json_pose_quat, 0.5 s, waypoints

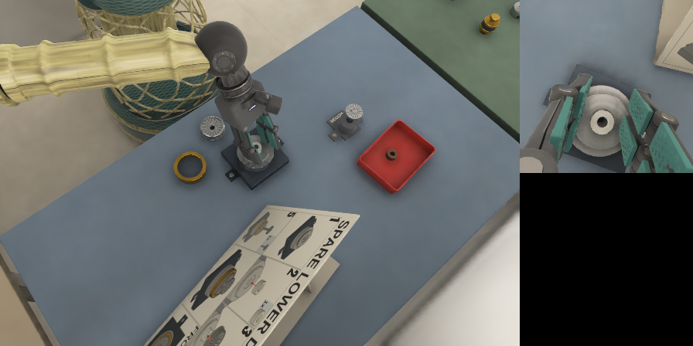R 812 -47 77, 42 10 -90, 22 -97 0, 40. Camera 1093 -262 776, -30 24 -92, 55 84 4
{"arm": {"position": [0.812, -0.047, 0.077], "rotation": [0.025, -0.969, -0.110, -0.220], "gripper": 0.040}}

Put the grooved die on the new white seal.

{"arm": {"position": [0.779, -0.062, 0.107], "rotation": [0.026, -0.969, -0.109, -0.220], "gripper": 0.063}}
